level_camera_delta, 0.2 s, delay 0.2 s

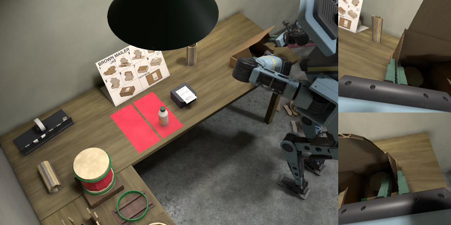R 514 1395 1524, -62 56 55, 67 1 74, 16. L 393 1410 1389, -72 31 62, 65 -1 76, 2. Base. Camera 1531, -2 81 59, 100 3 0

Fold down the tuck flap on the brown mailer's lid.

R520478484481500481500 L500500500500500500502 B500500500
